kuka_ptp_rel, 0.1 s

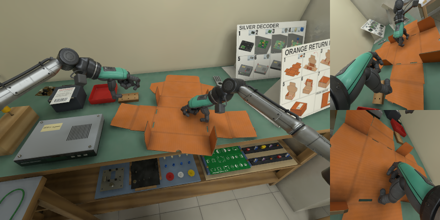R joints 66 28 -59 74 80 -64 -38, 589 -60 -1, 1 0 -100, 34 94 0, 30, tips 16 16 107, 16 78 107, 6 44 75, -10 40 66, -21 39 60. L joints 69 59 -56 89 106 -56 -40, 585 213 121, 13 -20 -97, -52 82 -24, 31, tips 16 -15 107, 16 -79 108, 6 -43 74, -10 -40 66, -22 -40 60. Torso joints 220. Base. Head 7 34. Camera 152 11 455, 72 10 -68, 12 -99 -2

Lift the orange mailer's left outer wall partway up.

R: PTP_REL {A1 -0.01, A2 0.03, A3 0.00, A4 0.06, A5 -0.01, A6 0.01, A7 0.03}
R: GRIP(31.6)
R: SET_thumb({thumb_x 1.1, thumb_y -0.2, thumb_z -0.1})
L: PTP_REL {A1 -0.49, A2 -1.83, A3 -0.06, A4 -5.27, A5 0.59, A6 -3.09, A7 -6.13}
